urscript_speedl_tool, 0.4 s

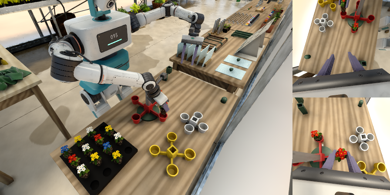R 101 611 564, 37 89 26, 58 0 -81, 42. L 274 510 870, -12 94 -32, -94 0 34, 58. Base. Camera 749, 0 69 72, 100 0 0

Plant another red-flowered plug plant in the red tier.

speedl(in_tool([-0.048, -0.003, 0.099, -0.01, -0.02, 0.02]), a=5) # right
rq_move(172) # right
speedl(in_tool([0.000, 0.000, 0.000, 0.00, 0.00, 0.00]), a=5) # left
rq_move(140) # left
set_base([0.000, 0.000, 0.000])
